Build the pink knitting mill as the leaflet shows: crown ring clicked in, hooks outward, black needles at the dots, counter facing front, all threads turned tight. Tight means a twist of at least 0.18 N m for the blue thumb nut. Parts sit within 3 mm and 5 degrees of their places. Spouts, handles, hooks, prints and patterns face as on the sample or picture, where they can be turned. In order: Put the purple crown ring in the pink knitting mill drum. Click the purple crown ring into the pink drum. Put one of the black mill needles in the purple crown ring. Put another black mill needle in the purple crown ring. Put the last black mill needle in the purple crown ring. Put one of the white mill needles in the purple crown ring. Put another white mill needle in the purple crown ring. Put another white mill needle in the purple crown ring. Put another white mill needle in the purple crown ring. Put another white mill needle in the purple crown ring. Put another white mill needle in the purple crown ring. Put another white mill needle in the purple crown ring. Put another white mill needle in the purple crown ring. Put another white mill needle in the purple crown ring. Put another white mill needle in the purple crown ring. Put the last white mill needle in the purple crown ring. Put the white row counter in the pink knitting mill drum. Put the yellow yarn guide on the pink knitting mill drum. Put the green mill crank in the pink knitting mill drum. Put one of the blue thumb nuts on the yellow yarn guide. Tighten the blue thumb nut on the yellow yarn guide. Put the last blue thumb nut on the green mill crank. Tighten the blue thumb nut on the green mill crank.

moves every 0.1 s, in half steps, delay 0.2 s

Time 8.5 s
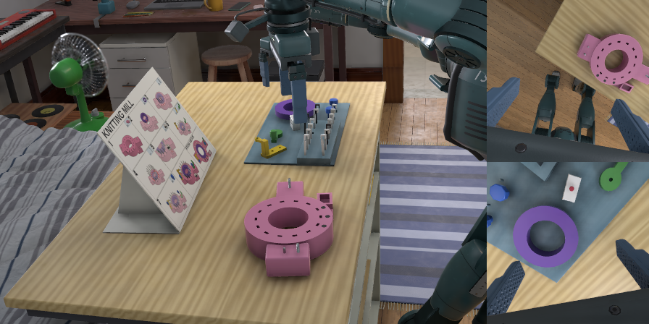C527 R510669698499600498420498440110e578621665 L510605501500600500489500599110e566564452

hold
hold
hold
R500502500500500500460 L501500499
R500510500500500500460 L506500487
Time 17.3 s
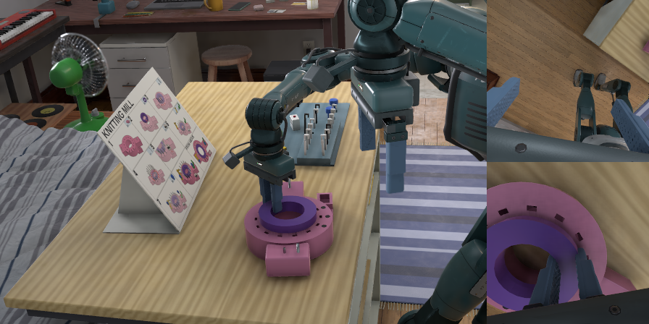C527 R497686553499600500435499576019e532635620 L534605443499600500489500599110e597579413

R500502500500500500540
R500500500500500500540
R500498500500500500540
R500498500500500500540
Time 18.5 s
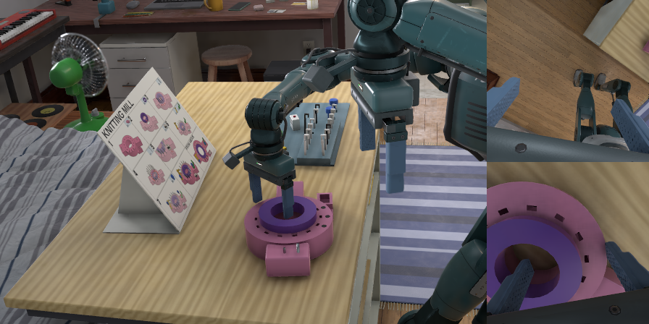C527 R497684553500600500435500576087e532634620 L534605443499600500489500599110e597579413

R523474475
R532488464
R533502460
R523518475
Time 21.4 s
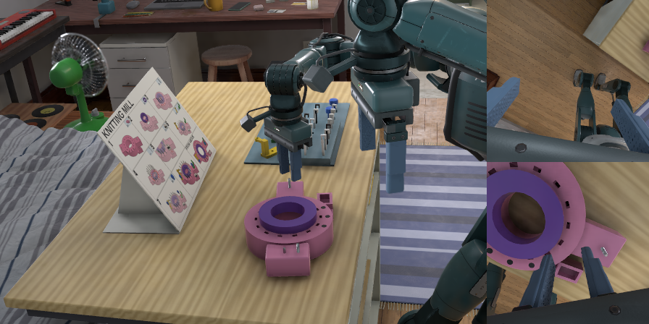C527 R508672566499600500450500587028e539630634 L534605443499600500489500599110e597579413

R519496608500524500500
R517496610500524500500
R519496608501524501500
R519496608501524501500
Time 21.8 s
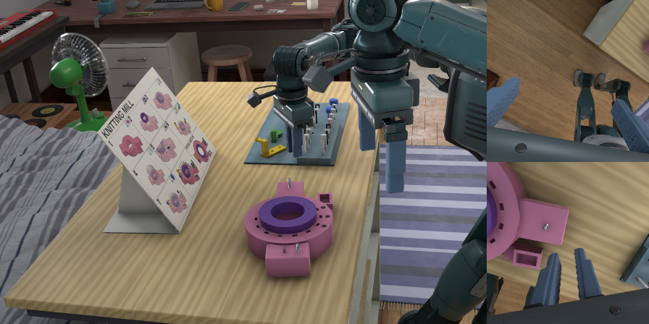C527 R513671593498600500470499595018e559627655 L534605443499600500489500599110e597579413

R519496608500526500500
R517496610500526500500
R517496610500524503500
R519496611500524503500
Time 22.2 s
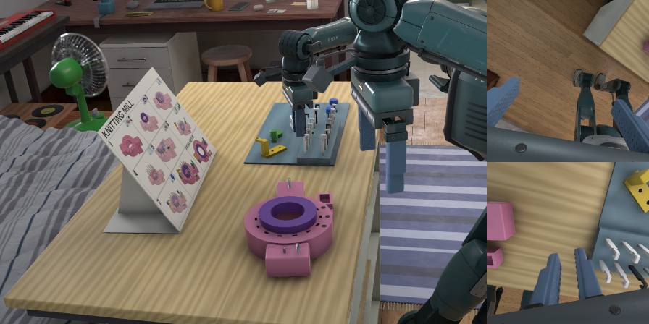C527 R517670616498600501488499599018e578622665 L534605443499600500489500599110e597579413

R519496611501526501500
R519496608500526500500
R518502605499524501500
R517518601500524503500e547490505
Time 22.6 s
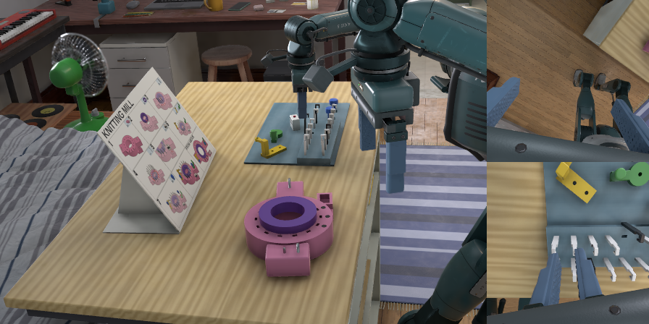C527 R520669638496600501505499600018e591618668 L534605443499600500489500599110e597579413

R514534586501520501500
R506540551500512500500
R501538517
R500522503
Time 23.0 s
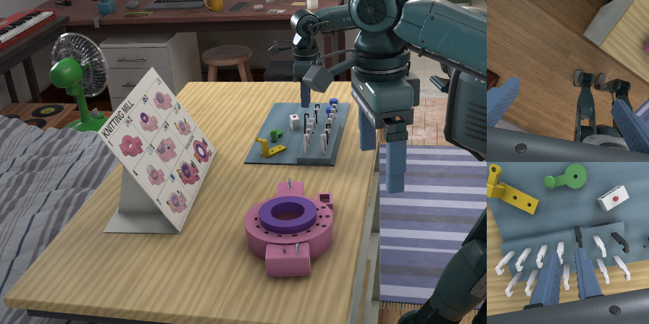C527 R524673659495600501522500598018e601615669 L534605443499600500489500599110e597579413

hold
hold
hold
R499512499
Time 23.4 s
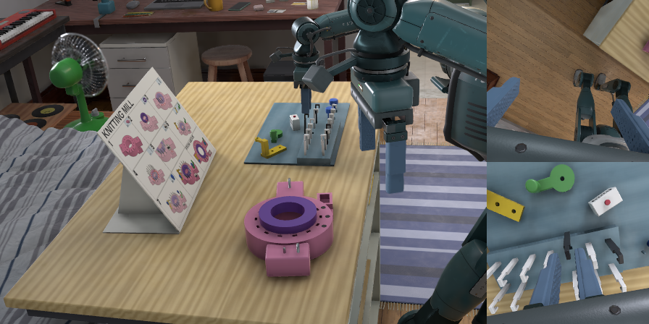C527 R524678661496600501523500597018e601615669 L534605443499600500489500599110e597579413

R499524499
R500536500
R500540500
R501536499
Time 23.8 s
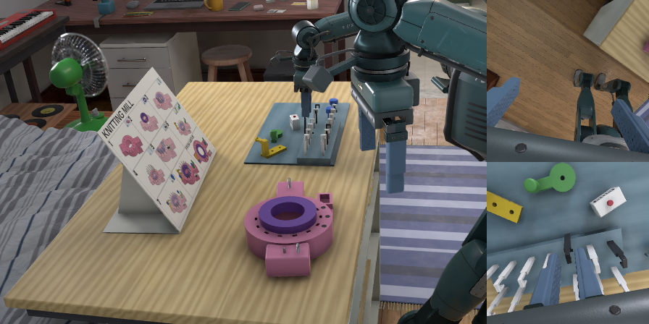C527 R524681661495600501523500597018e601615669 L534605443499600500489500599110e597579413

R501528499
R500516500501502501500
hold
R501500501
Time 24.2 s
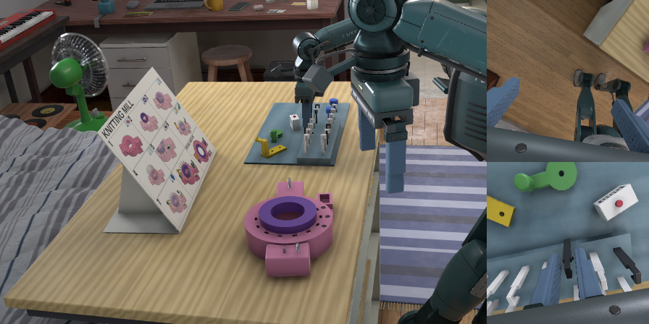C527 R524688661496600501523500597018e599616669 L534605443499600500489500599110e597579413

hold
hold
hold
R500500500500500500489
hold
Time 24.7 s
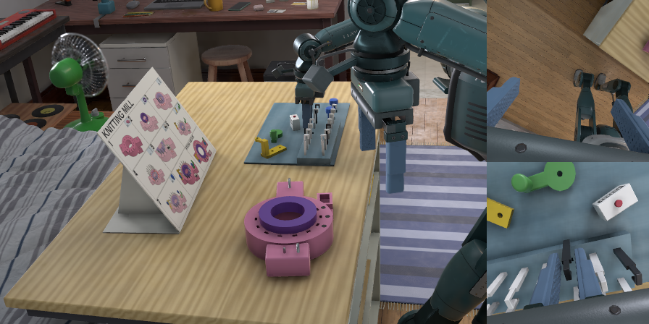C527 R524689661495600502524499597018e600616669 L534605443499600500489500599110e597579413

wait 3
R500500500500500500497
hold
hold
R500488500
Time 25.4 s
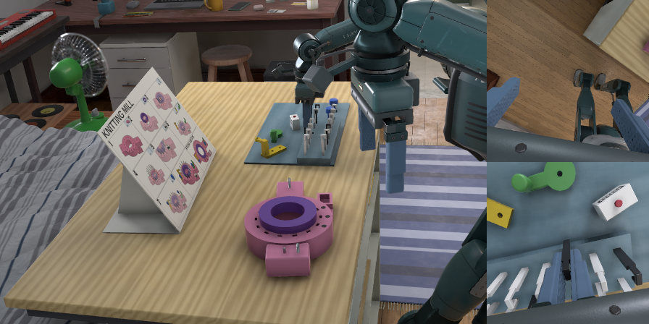C527 R524689661495600502524499597008e600616669 L534605443499600500489500599110e597579413

R500474500
R499464499
R498456496
R501442484
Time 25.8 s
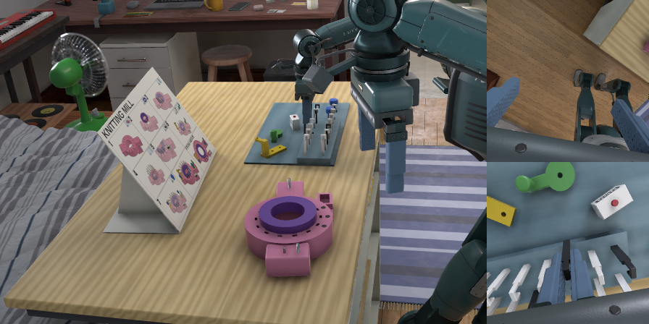C527 R524685661495600502524499597008e600615669 L534605443499600500489500599110e597579413

R500428467499504499500
R500432441499506499500
R497446414499506499500
R496464400499506499500
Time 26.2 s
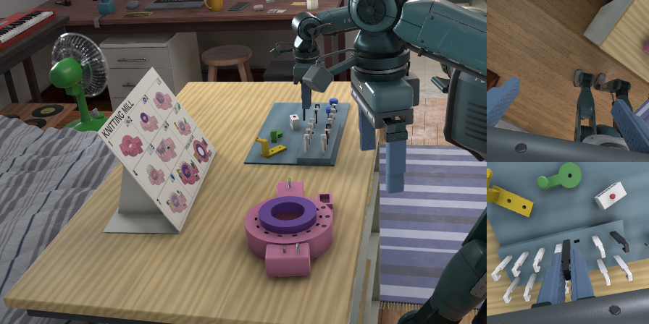C527 R524672656495600502526500597008e601615669 L534605443499600500489500599110e597579413

R497478395500506497500
R497488393500506497500
R497494390499508499500
R496498391499508499500
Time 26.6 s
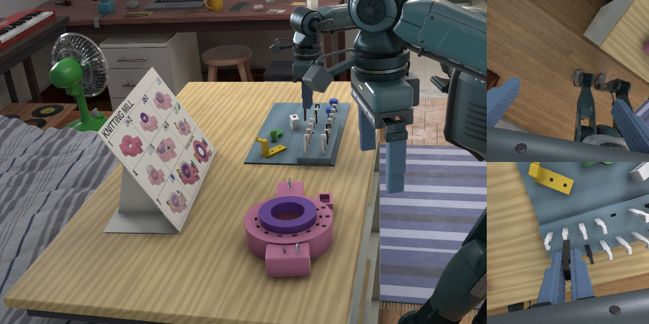C527 R523664634496600502530499595008e594617668 L534605443499600500489500599110e597579413

R496500391499508499500e420516479
R496500391499506499500e415514469
R497500393499506499500e412514461
R497502393499508499500
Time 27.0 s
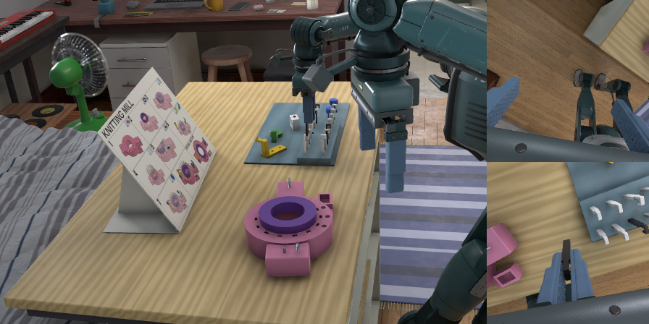C527 R523664610497600501536500593008e577621665 L534605443499600500489500599110e597579413

R497502393499508499500
R496502391499506499500
R496500391499506499500
R497500390499508499500e421494421
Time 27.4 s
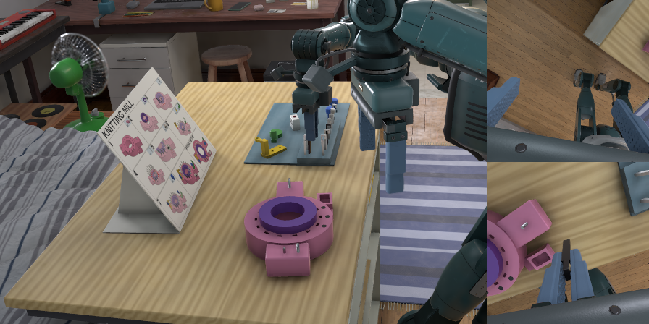C527 R522664587498600501540500592008e558625654 L534605443499600500489500599110e597579413

R497502393499508499500e429480417
R496500391500508500500e434486411
R496502391500506500500e441496401
R496506391499506499500
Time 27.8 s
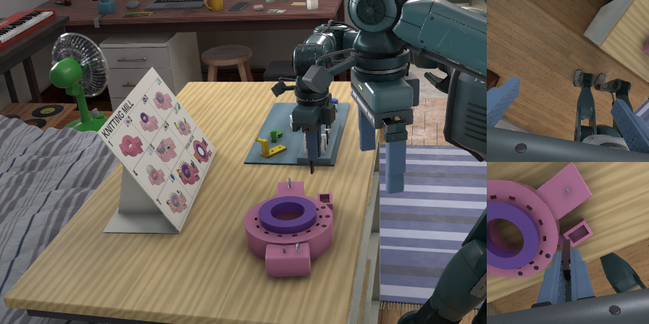C527 R521664563499600501545500589008e540624637 L534605443499600500489500599110e597579413

R496514397499506499500
R498536418497506500500
R497552444497504500500
R498548472
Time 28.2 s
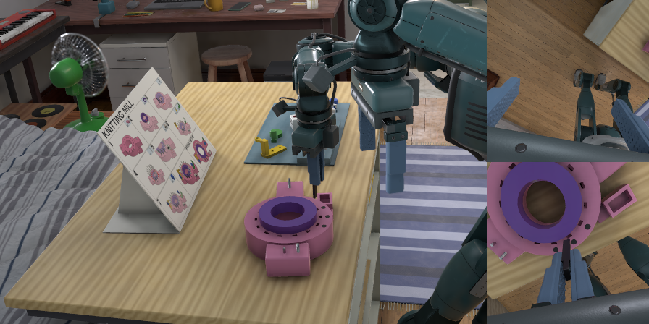C527 R520668539500600501550499587008e528626612 L534605443499600500489500599110e597579413

R500532492
R500516500
hold
hold
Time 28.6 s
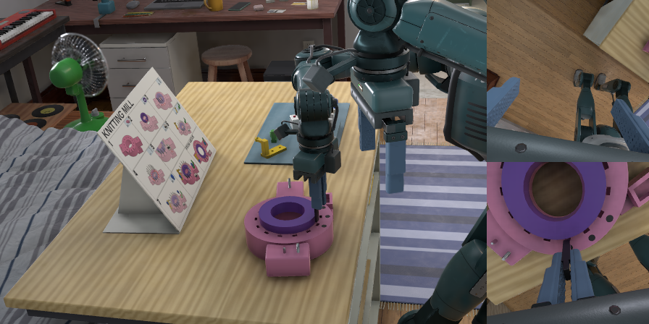C527 R520675535500600500550500586008e528629609 L534605443499600500489500599110e597579413

hold
R500502500
R500506500
R501508501
R501510501
R500510500
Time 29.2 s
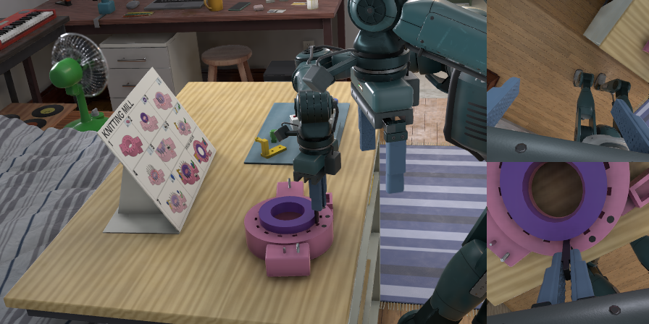C527 R520676535500600500550500586008e528630610 L534605443499600500489500599110e597579413

R500500500
hold
hold
hold
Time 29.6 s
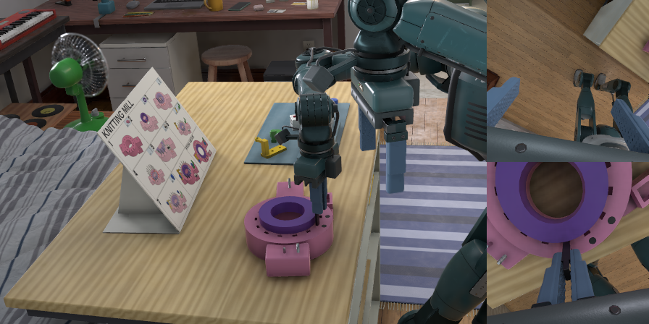C527 R520677535500600500550500586008e528630610 L534605443499600500489500599110e597579413

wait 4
R500502500
R500504500
R500506500
hold
hold
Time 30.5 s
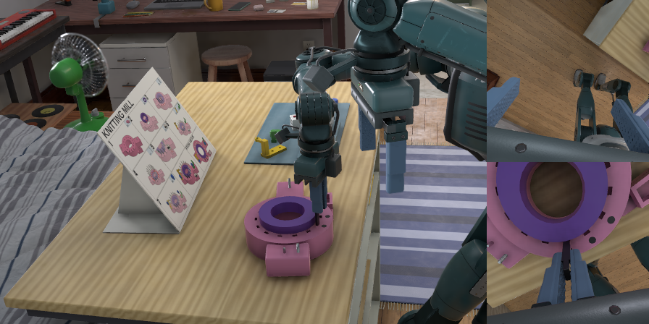C527 R520678535500600500550500586008e528631610 L534605443499600500489500599110e597579413

hold
R500504500
R500508500
R500512500
R499512501
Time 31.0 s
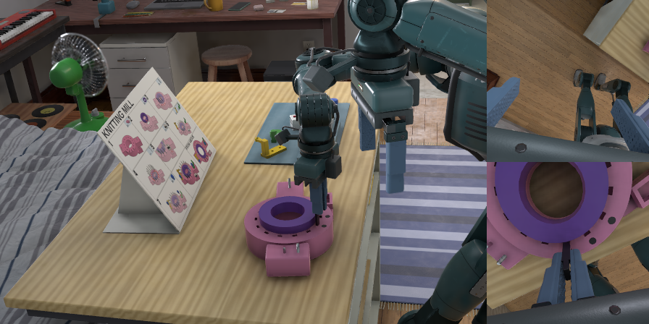C527 R520679535500600500550500586008e528631610 L534605443499600500489500599110e597579413

R500512500
R500512500
R500512500
R500512500
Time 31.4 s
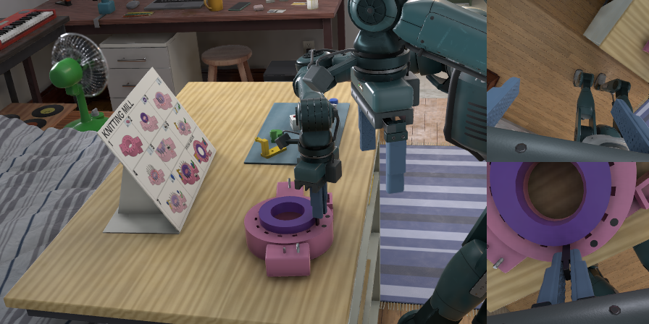C527 R520681535500600500550500586008e528632610 L534605443499600500489500599110e597579413

R500512500
R499510501
hold
hold
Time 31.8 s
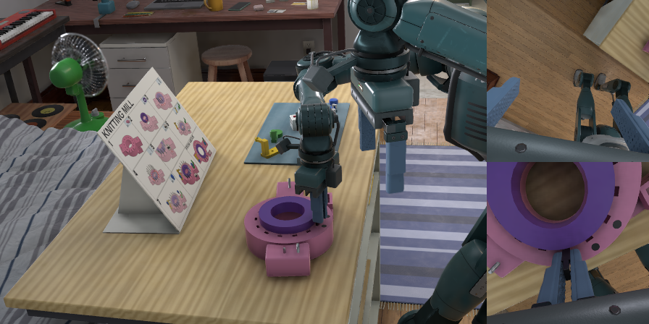C527 R520684535500600500550500586008e529634610 L534605443499600500489500599110e597579413

R500502500501500501510
hold
R500500500500500500500
hold
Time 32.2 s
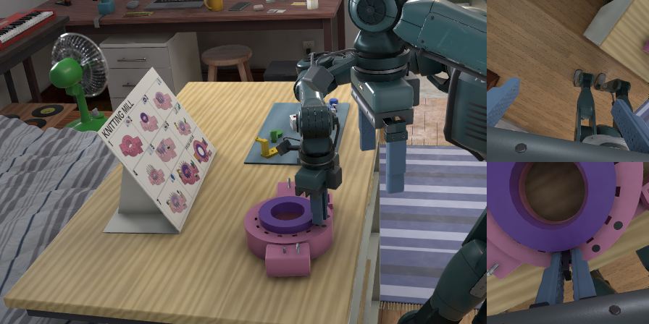C527 R520684535499600500550500586018e529634610 L534605443499600500489500599110e597579413

hold
R500500500
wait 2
R500484500
R501462501
R502436510
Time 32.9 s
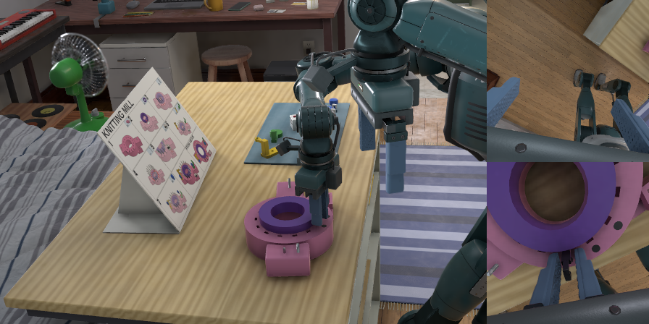C527 R520684535500600500550500586018e528633610 L534605443499600500489500599110e597579413

R501422525500498500500
R502438558500496500500
R503466589500492500500
R504488606500492500500
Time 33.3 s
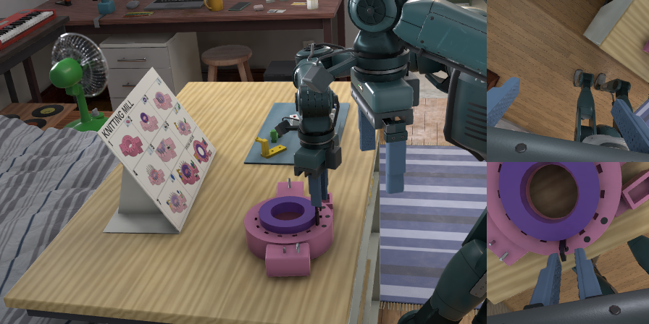C527 R521670539499600500549501587018e529626616 L534605443499600500489500599110e597579413

R503500610503492500500
R503504610503492500500
R506506610501490501500
R507504611500490500500
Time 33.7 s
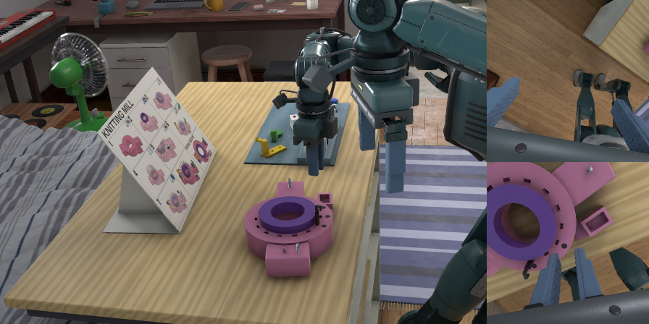C527 R521667562499600500544500590018e540626636 L534605443499600500489500599110e597579413

R510504609500492500500
R511504607501492501500
R516504605501492501500
R519506608501492501500
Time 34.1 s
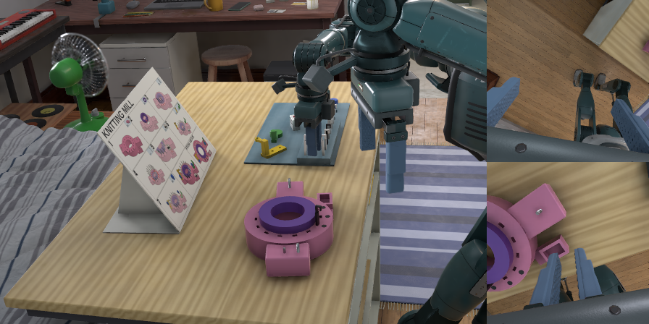C527 R523668586498600500538501592018e559625655 L534605443499600500489500599110e597579413

R523506606500492500500
R526504606501492499500
R528504606503492500500
R531506603501492501500
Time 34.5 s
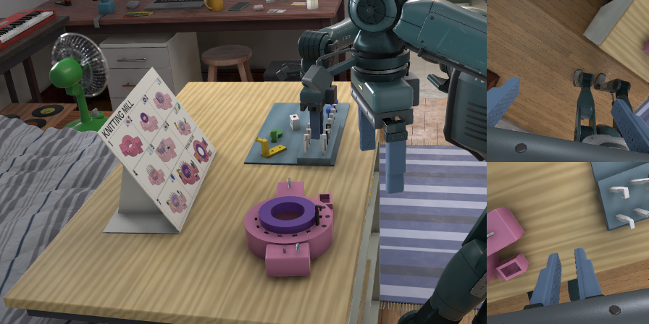C527 R527669609498600500532501595018e582621666 L534605443499600500489500599110e597579413

R532510604501492501500
R531526597501492501500e588482504
R527544586500492500500
R516560552
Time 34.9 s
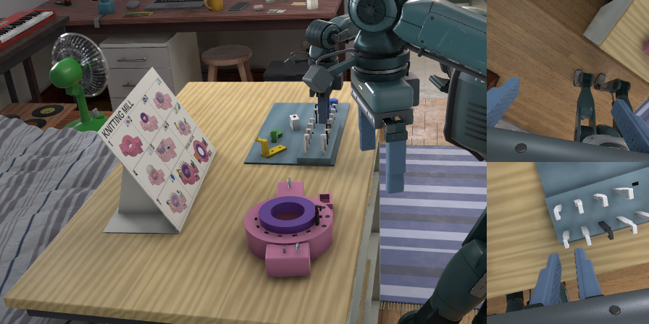C527 R533671629497600501527500596018e599616669 L534605443499600500489500599110e597579413

R505568521
R500558503
R499542499
R499522499
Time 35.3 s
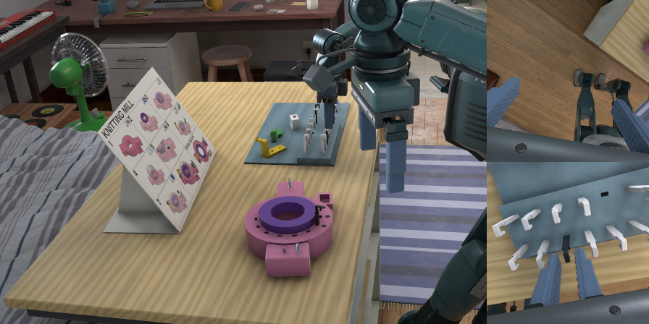C527 R537684642497600500524500597018e607614669 L534605443499600500489500599110e597579413

hold
R500500500
hold
R500500500501500501489
hold
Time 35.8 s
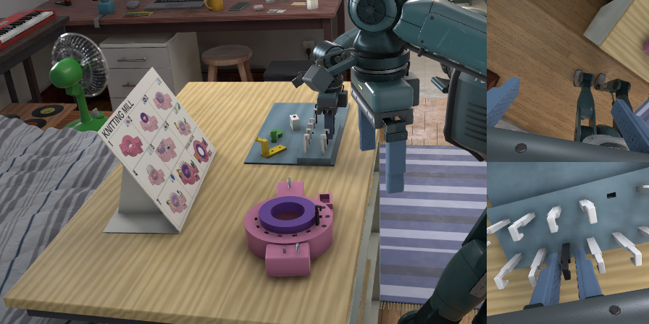C527 R537689641497600501524500597018e606614669 L534605443499600500489500599110e597579413

hold
hold
hold
R500500500499500499497
hold
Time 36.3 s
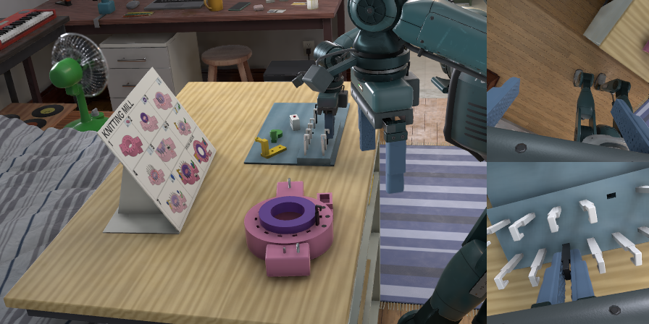C527 R537689641497600501524500597008e606614669 L534605443499600500489500599110e597579413

hold
R501486499
R501474499
R500464500
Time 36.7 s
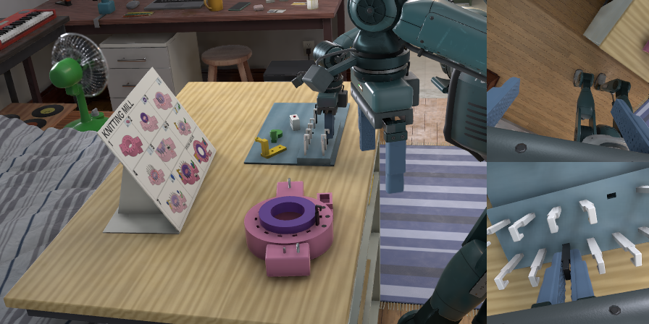C527 R537688641497600501524500597008e606614669 L534605443499600500489500599110e597579413

R501456499
R498436490500498500500
R495420479500496500500
R486422455501496499500
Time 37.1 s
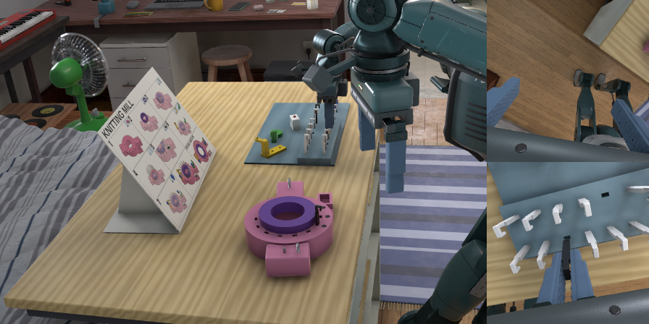C527 R537679641497600501524500597008e608614668 L534605443499600500489500599110e597579413

R476432430501496499500
R468456412500496500500
R466478403499496499500
R468494396500496497500
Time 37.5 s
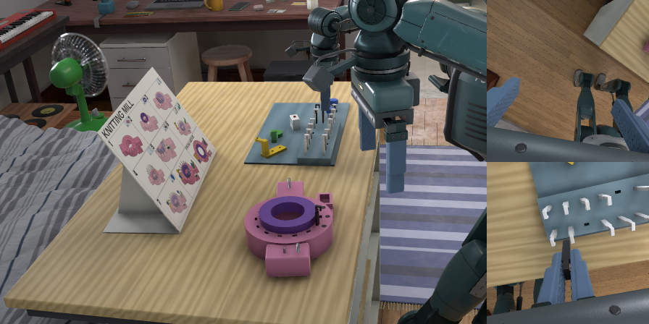C527 R533663630497600501521499598008e601615669 L534605443499600500489500599110e597579413

R469502394500496497500e387518471 Le500498500
R473504392500494500500
R477504394
R483506393499496499500
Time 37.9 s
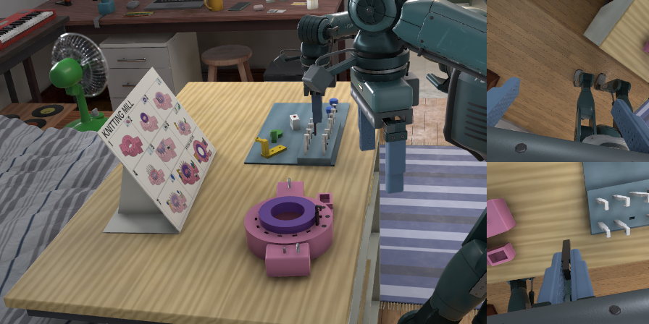C527 R526662607498600501518499598008e577621665 L534605443499600500489500599110e597579413

R486506393499496499500
R490504391499496499500
R497504393500496500500
R500504392500494500500e425502416
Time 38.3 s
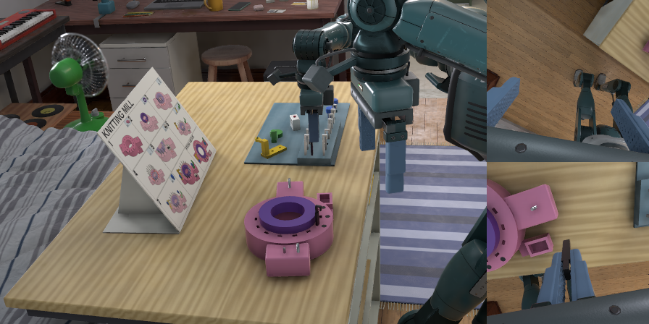C527 R523663583499600501515499599008e555624652 L534605443499600500489500599110e597579413

R501504388499494499500e432486414
R501508391497496500500e442478412
R503516398499496501500e452490416
R501536415500496500500
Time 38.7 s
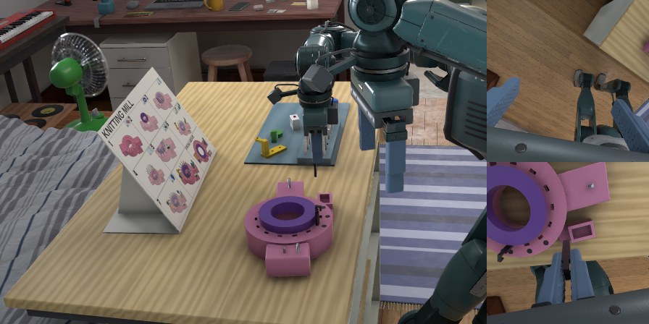C527 R523664557499600501511499599008e535623629 L534605443499600500489500599110e597579413

R500552438
R498548469499498499500
R500534492
R499518501
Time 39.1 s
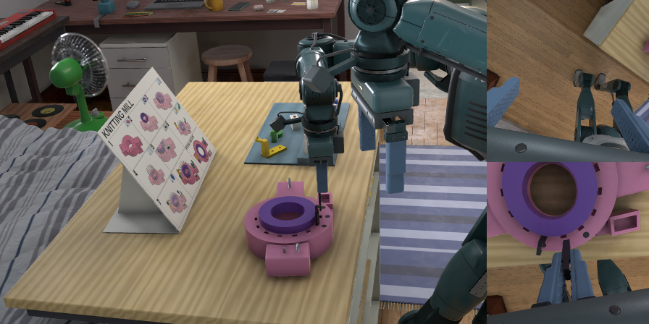C527 R523673543500600501508499600008e530626617 L534605443499600500489500599110e597579413

hold
R500500500
hold
R500500500
R500502500
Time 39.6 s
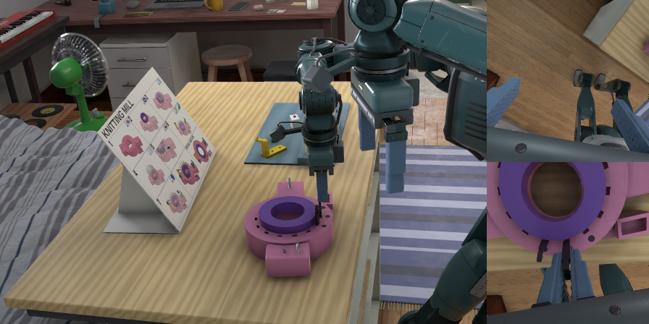C527 R523676543500600501508499600008e530627617 L534605443499600500489500599110e597579413

R500506500
R500508500
R500510500
R500512500
R500512500
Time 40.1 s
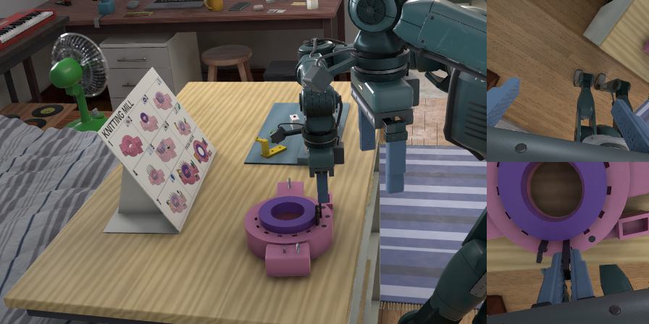C527 R523677543500600501508499600008e530628617 L534605443499600500489500599110e597579413

R500512500
R500512500
R500512500
R500510500
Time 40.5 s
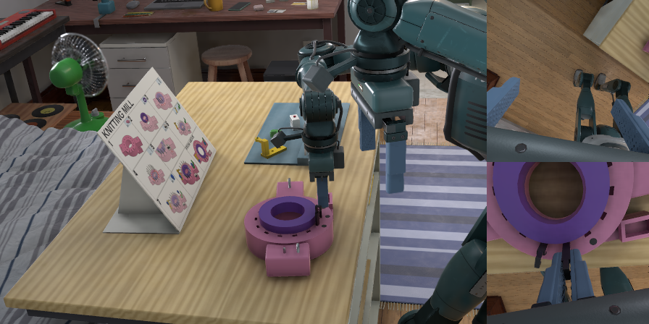C527 R523680543500600501508499600008e530630617 L534605443499600500489500599110e597579413

R500510500
R500512500
R500512500
R500512500
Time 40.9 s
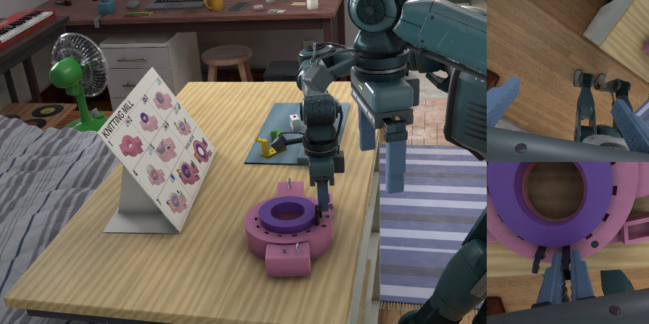C527 R523682543500600501508499600008e530631617 L534605443499600500489500599110e597579413

hold
hold
hold
hold
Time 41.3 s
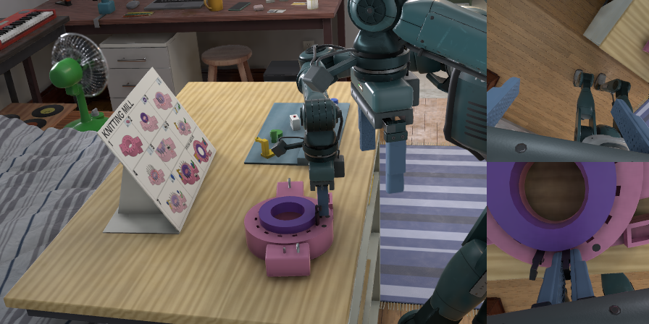C527 R523684543500600501508499600008e531632617 L534605443499600500489500599110e597579413

R500500500500500500510
hold
hold
hold
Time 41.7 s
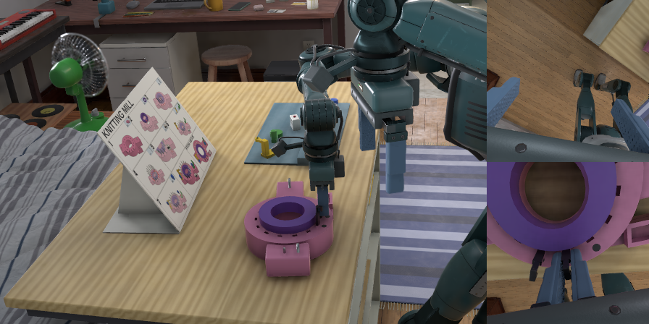C527 R523684543500600501508499600014e531632617 L534605443499600500489500599110e597579413

hold
hold
hold
R500482500
